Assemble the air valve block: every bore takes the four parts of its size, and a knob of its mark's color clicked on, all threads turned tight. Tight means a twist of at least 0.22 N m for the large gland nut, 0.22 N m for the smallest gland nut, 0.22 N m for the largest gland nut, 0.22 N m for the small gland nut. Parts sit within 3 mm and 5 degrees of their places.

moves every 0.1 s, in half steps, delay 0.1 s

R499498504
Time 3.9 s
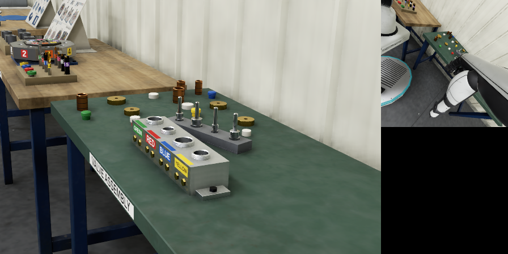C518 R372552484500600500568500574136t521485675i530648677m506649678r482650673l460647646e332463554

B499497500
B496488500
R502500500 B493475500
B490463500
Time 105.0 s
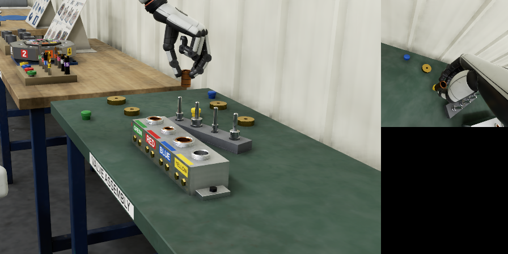C518 R506574601503600501600497503018t521545676i534585678m508584678r486561579l469559572e382494545

R504482392498502500500
R506484394
R506484394
R506484392
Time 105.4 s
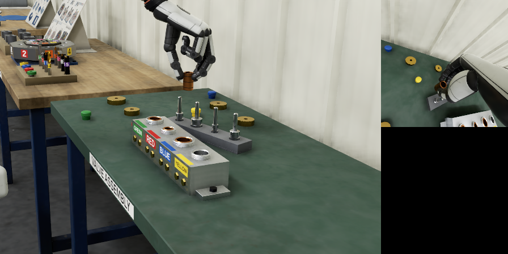C518 R508571577503600501600497503018t521545676i534585678m508584678r486561579l469559572e376492538

R506486392
R506488392498502500500
R504488394
R504488394
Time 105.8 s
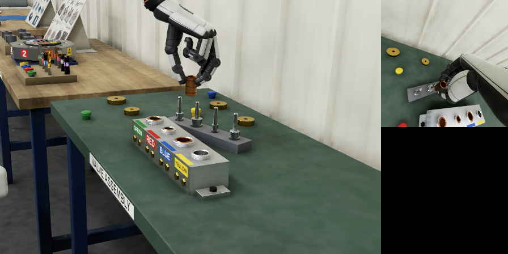C518 R510568551503600501600497502018t521545676i534585678m508584678r486561579l469559572e373492534

R506490394
R506492394
R506494392500502500500
R506496392
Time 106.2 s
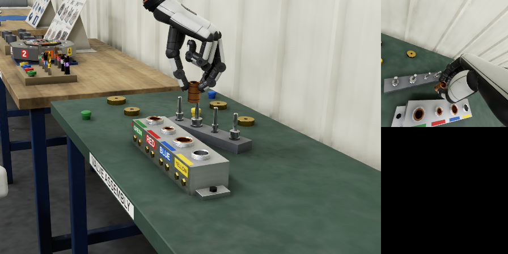C518 R512567527503600501600497501018t521545676i534585678m508584678r486561579l469559572e374492531

R506498394
R506498394498502500500
R505502396
R505506396
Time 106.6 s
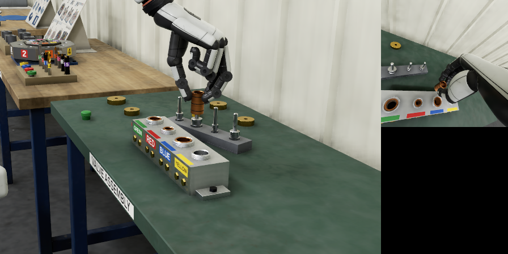C518 R514567507503600501600497501018t521545676i534585678m508584678r486561579l469559572e379493527

R504512406
R503516414
R502518436
R500522454
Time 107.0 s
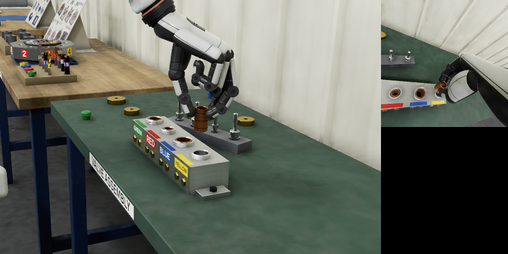C518 R515571489503600501600497501018t521545676i534585678m508584678r486561579l469559572e385495522

R499520474
R499516490t501514496i498491497
R498508498
R498504500
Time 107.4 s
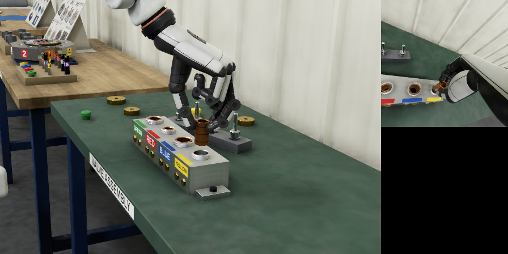C518 R515575485503600501600497501018t521545676i534585678m508584678r486561579l469559572e387496520

hold
hold
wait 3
R498496504
hold
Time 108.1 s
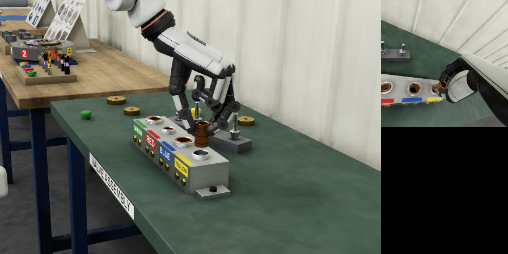C518 R515575485503600500600497501018t521545676i534585678m508584678r486561579l469559572e386496520

R498498504
hold
hold
hold
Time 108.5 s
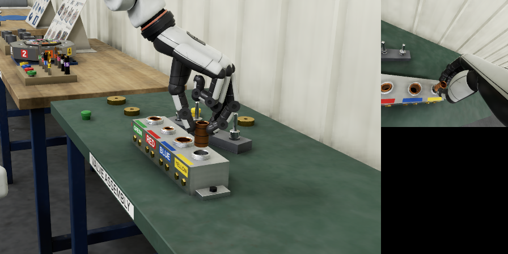C518 R515575485503600500600497501018t521545676i534585678m508584678r486561579l469559572e386496520

R498498502
R498500502
R498504502
R498508502
R498510502
R498508502
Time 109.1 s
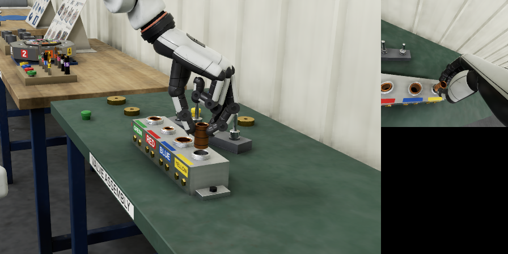C518 R515577485503600500600497501018t521545676i534585678m508584678r486561579l469559572e387496520

R498508500
R498508500
R498510502
R498510502
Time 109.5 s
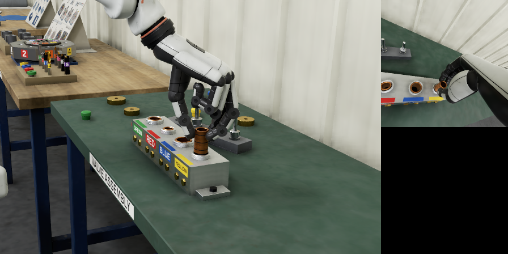C518 R515579485503600500600497501018t521545676i534585678m508584678r486561579l469559572e387496520

R498510502
R498508502
R498508502
R498508502
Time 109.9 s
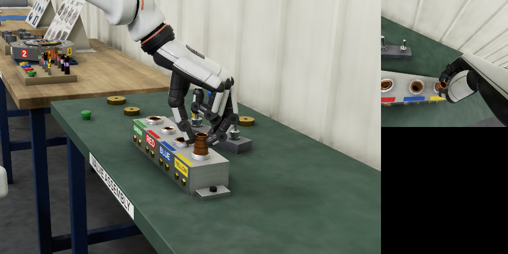C518 R515582485503600500600497501018t521545676i534585678m508584678r486561579l469559572e387496520

R498510502
R498508502
R498508502
R498504502
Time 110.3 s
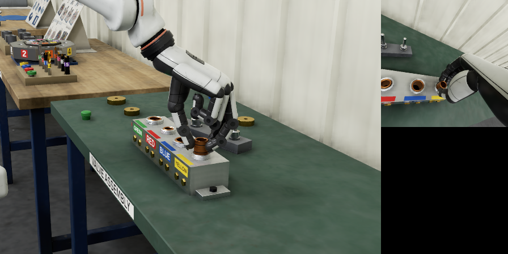C518 R515584485503600500600497501018t521545676i534585678m508584678r486561579l469559572e388496520

hold
R498498502
hold
Rt501512497i499492498
Rt500505499i499496499m500498499
R498498502500498500500t500499500i499500500m500501500
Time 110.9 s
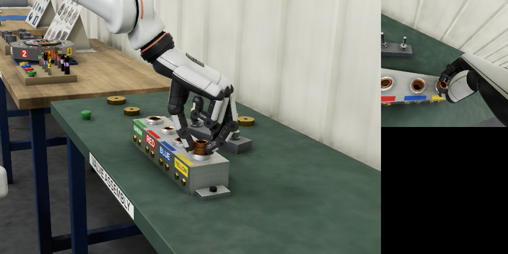C518 R515585485503600500600497501019t521545676i534585678m508584678r486561579l469559572e388496520

Ri500501500
Rt500499500i500502500m500502500
R500494502t500499500i500502500m500502500
R499490506t500496500i500504500m500504500
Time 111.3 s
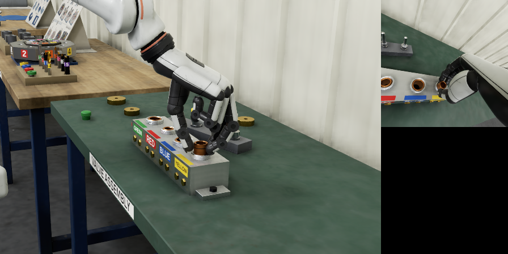C518 R515585485503600500600497501023t521543677i534587678m508586678r486561579l469559572e388496520

R501486520t501492500i500509500m500510500r500500504l501498505
R503480537t501495500r500498505l500498504
R508478560r500497510l501497508
R512478580500502500500m501502500l500499505
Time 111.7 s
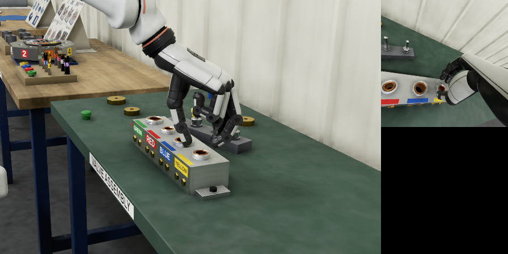C518 R516582491503600500600497501038t521536677i534596678m508596678r486559584l469557576e386495522

R512480594r500500505l501500504
R513480603500504500500r500500503l501500502
R515484605r500500503l501500502
R517488605500502498500l500500502
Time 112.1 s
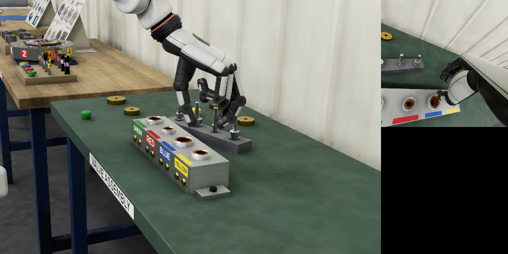C518 R519578511503600500600497499039t521536676i534596678m509597678r486558592l470556582e384494528

R515490605500502498500l500500502
R515492605500504500500r500499501
R514494597l501499501
R513498588
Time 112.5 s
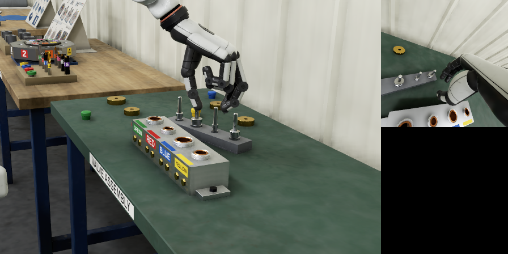C518 R522576536503600499600497496039t521536677i534596678m509597678r486557594l470556584e385494533

R511502574500502498500
R507506557
R503508537
R501508520
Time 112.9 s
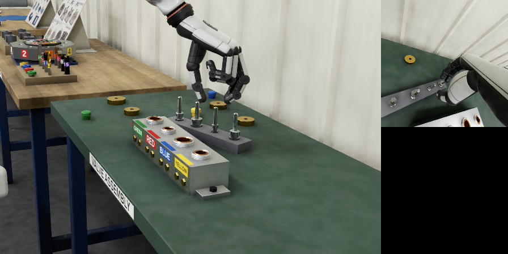C518 R524577549504600499600496495039t521536677i534596678m509597678r486557594l470555585e388495535

R501506510
R499504504
hold
hold
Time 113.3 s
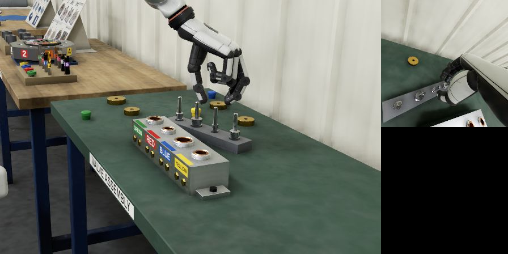C518 R525579551504600500600496495039t521536677i534596678m509597678r486557594l470555585e388495536

hold
hold
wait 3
R496522498t500504500i500495500m500496500
R496546498t500505500i500494500m500495500
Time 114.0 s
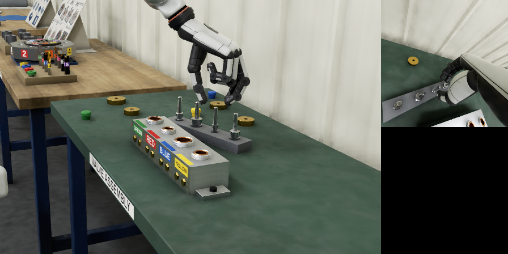C518 R525580550504600500600496496037t521537677i534595678m509596678r486557594l470555585e388495536

R498562500i500494500m500495500
R500560500t500504500i500494500m500495500
R498548500t500504500i500494500m500495500
R496532499t500504500i500494500m500495500
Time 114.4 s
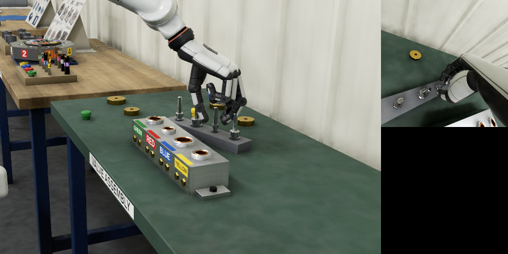C518 R525594550504600500600496496022t522544677i534586679m509588678r486557594l470555585e392497536

Rt500504500i500493500m500495500
R498502500t500504500i500493499m500495500
Rt500504500i500493499m500495500
Rt500504500i500494500m500495500
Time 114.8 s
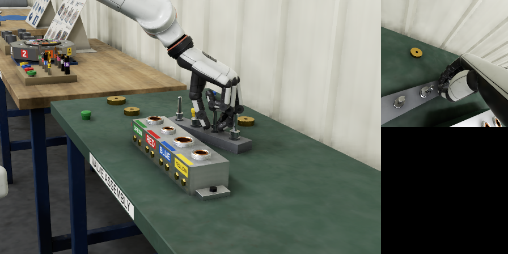C518 R525595550504600500600496495010t522548677i534578678m509581678r486557594l470555585e392497536

Rt500504500i500495500m500495500
Rt500499500i500501500m500495500
Rt500502499i499497499m500499499
Rt500508498i499495498m499498498r500501498l500500499
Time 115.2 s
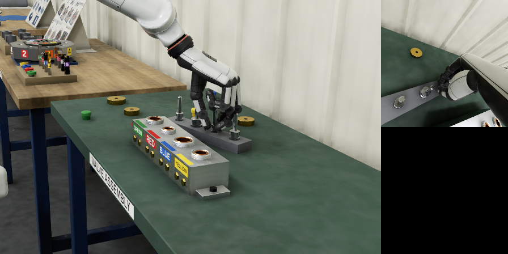C518 R525595550504600500600496495008t522548677i534576679m509578678r486557594l470555585e392497536

Rt501513497i498492498m499496498r500500496l501500496
Rt501512497r500500496
Rm500495498r500500496l501501496
Rr500500496l501501496
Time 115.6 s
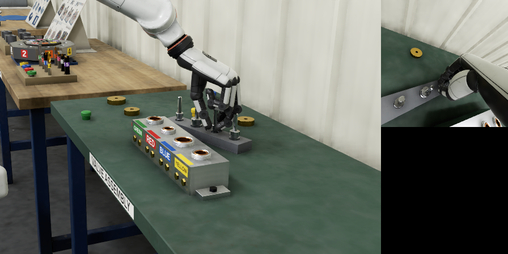C518 R525595550504600500600496495005t521551677i534575679m509578678r486557589l471556580e392497536

Rr500500496
Rr499501496l500501497
Rr499501496l500501497
R498494500
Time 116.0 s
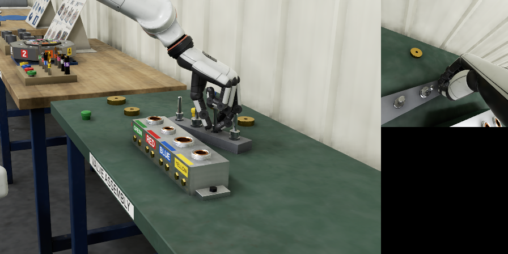C518 R525595550504600500600496495005t521551677i534575679m509578678r486557584l470557576e392497536

R498486500r500501497l500501497
R498474500
R496462498
R487454490r499502498l500501499
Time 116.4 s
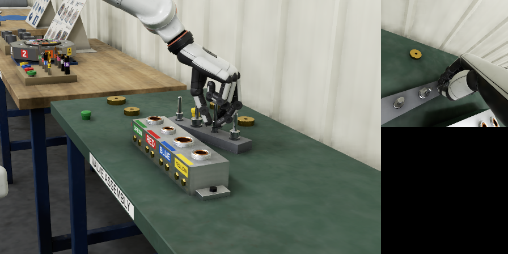C518 R525590550504600500600496495005t521550677i534575679m509578678r486558581l469558573e391496536

R477450479
R461450461502498500500t501512496i498493497m500495497r500502499
R447458445502496500500t501514496i498492497m500494497r500502499
R436466433t502515496i498491497m499493497
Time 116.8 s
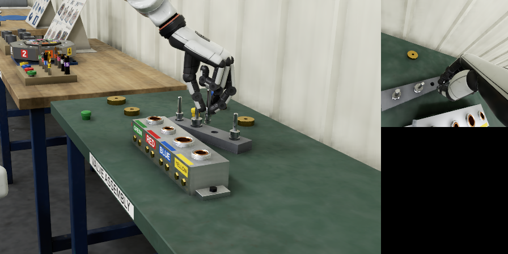C518 R517580542505600500600495497005t521551676i534575678m509578678r486560580l469559572e380493533

R430470431500496502500
R432476433500496502500
R437484437500496502500
R450494449
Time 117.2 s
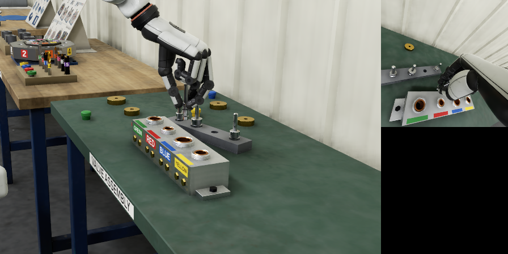C518 R503576528505600501600495500003t521551677i534574679m508578678r486561579l469559572e366491532

R463500461
R475506475
R486508486
R493506495
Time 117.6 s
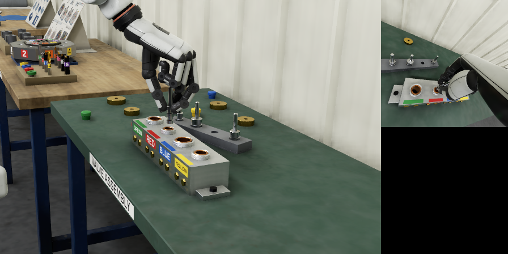C518 R497577521504600501600496500003t521551677i534574679m508578678r486561579l469559572e362490532

R498504500
hold
hold
R498498500
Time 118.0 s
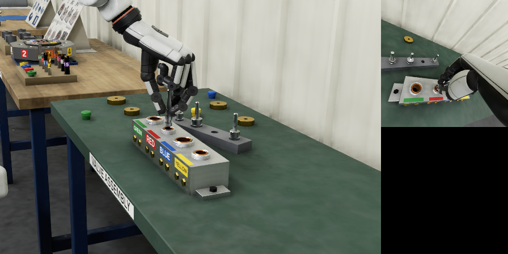C518 R497577521504600500600496500003t521551677i534574679m508578678r486561579l469559572e362490532

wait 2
R500500500
R500504500
R498506500
R498508500
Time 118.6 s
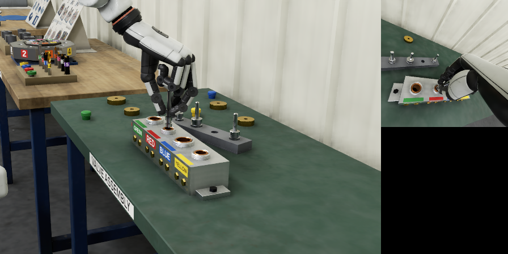C518 R497578521504600500600496500003t521551677i534574679m508578678r486561579l469559572e363490532

R498510500
R498512502
R498510502
R500510500
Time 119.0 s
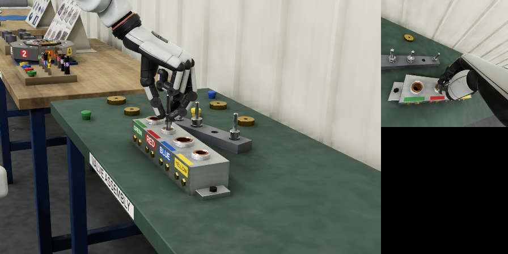C518 R497581521504600500600496500003t521551677i534574679m508578678r486561579l469559572e363491532

R500510500
R498510500
R498510500t501514496m500493497
R500510500
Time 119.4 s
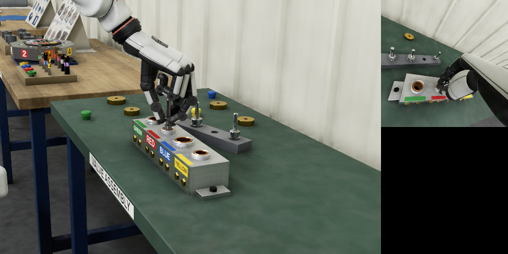C518 R497583521504600500600496500003t521551677i534574679m508578678r486561579l469559572e364491532

R500510500
R498506502
hold
hold
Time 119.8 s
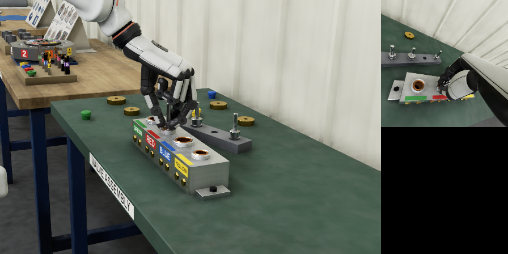C518 R497585521504600500600496500004t521551677i534574679m508578678r486561579l469559572e364491532

hold
R500498500500498500500t501509497i499495498m500496498
R500498500500496500500t500501500i500499500m500499500
Rt500499500i500501500m500501500
Rt500499500i499502500m500502500
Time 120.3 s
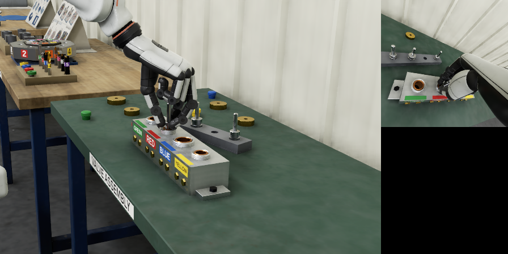C518 R497585521504600500600496502006t521550677i535575679m508579679r486561579l469559572e365491532

R500494502t500498500i499502500
R501488506t500498500i500503500m500502500
R507480521t500493500i500511500m500507500r500498503l501498503
R515476540t500489500i500520501m500512500r500499505l500499505
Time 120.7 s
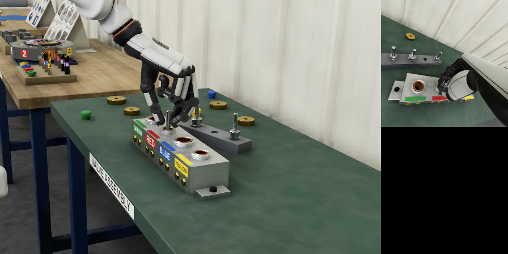C518 R498582524504600500600496501019t521544677i534584679m508585678r486560582l469558574e364491532

R524474562t501486499i500520500m500515499r500496506l501496506
R530476577500502500500t501486500i500515499m500515500r500498508l501498507
R537478589t500492500r500500505l500500504
R538482596500502500500t500497500r500500506l500501504
